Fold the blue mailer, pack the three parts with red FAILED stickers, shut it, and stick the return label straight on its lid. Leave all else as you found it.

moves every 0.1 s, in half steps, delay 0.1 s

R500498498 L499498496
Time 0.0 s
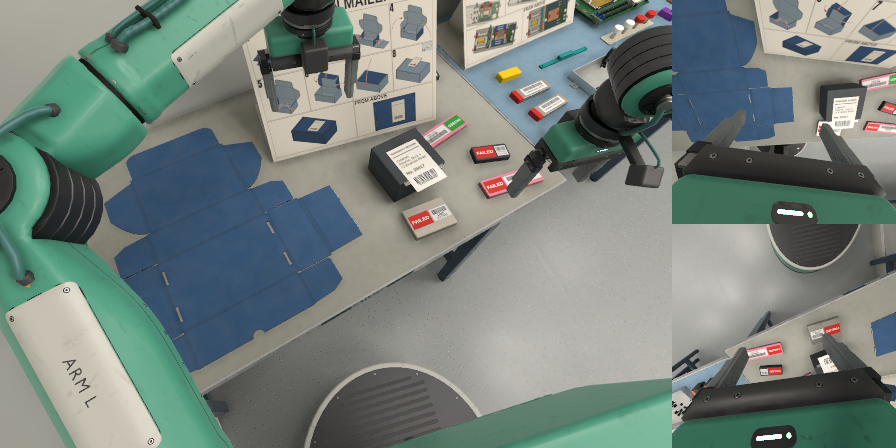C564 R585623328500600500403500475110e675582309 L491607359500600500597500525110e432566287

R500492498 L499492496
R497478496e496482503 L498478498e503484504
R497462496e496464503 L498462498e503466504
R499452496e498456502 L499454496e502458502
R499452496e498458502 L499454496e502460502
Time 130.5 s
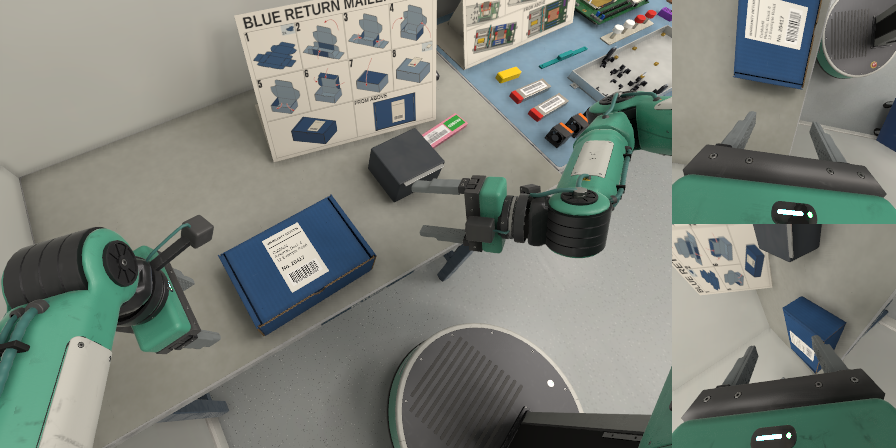C564 R535631321419546535528585455081e639631369 L452629279514599509553500415080e467552186

done
